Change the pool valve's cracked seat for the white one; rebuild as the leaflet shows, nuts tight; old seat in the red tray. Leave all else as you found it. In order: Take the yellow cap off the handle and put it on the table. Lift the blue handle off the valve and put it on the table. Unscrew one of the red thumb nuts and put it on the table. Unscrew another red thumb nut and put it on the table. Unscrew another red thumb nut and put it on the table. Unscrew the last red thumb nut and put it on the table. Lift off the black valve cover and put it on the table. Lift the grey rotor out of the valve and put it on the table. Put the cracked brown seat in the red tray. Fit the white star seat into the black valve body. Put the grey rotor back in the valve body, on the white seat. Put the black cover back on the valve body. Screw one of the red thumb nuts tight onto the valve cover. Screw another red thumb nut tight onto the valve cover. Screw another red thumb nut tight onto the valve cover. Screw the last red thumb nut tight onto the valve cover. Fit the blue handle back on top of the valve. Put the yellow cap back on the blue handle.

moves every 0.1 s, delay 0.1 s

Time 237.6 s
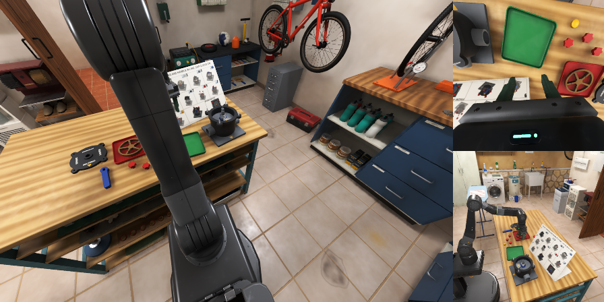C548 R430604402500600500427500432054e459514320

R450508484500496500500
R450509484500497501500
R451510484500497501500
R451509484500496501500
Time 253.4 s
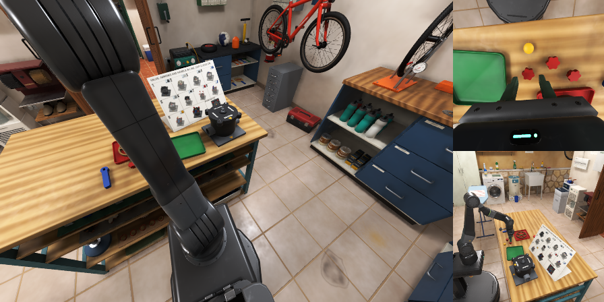C548 R418633369500600500413500450044e454512310

R501512500
R501524500
R501524500
R501517500
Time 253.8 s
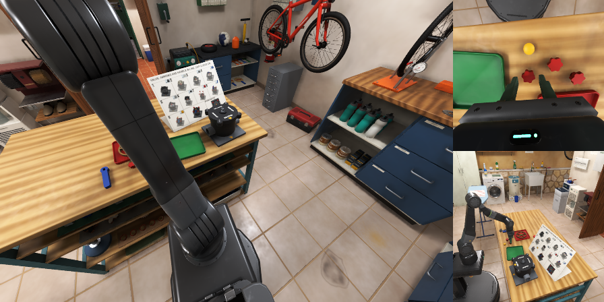C548 R418641369500600499413500450044e450515314

R501508500501501500500
hold
hold
R501500499500500500460
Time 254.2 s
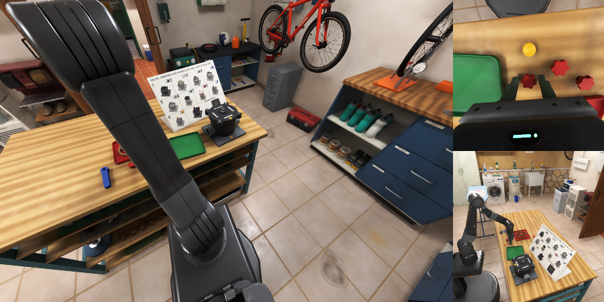C548 R418643369500600500413500451044e449515315

R501500499500500500460
R500499499500500500460
R500499500
R501500500500500500490
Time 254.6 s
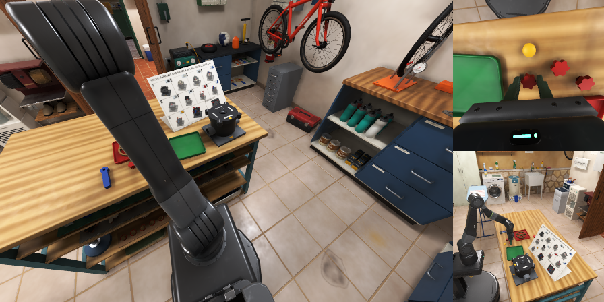C548 R418643369500600500413500451030e449515315

R501500500500500500490
R501499499500500500490
hold
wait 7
R504486501500493500500
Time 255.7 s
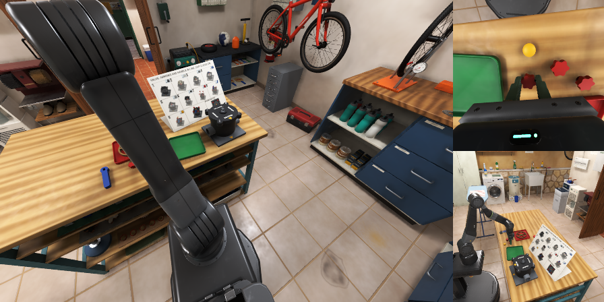C548 R418642369500600500414500449030e449515315

R510472504500485500500
R524465509500476500500
R536466515500467500500
R542468518500463500500
